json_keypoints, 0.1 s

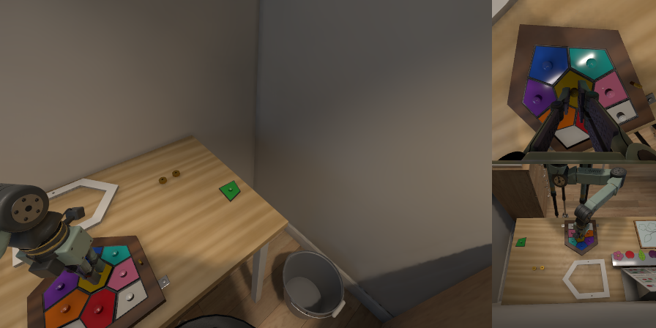R 538 229 38, 1 0 -100, -26 -97 0, 13. Base. Camera 234 -31 531, 70 -27 -66, -36 -93 0
{"arm": {"points": [536.8, 229.4, 158.1, 542.2, 244.8, 38.1, 533.6, 213.2, 38.1]}, "base": [0.0, 0.0, 0.000]}

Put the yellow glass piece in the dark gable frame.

{"arm": {"points": [536.8, 229.4, 155.1, 541.3, 242.2, 35.1, 534.5, 215.8, 35.1]}, "base": [-0.1, 0.1, 0.000]}
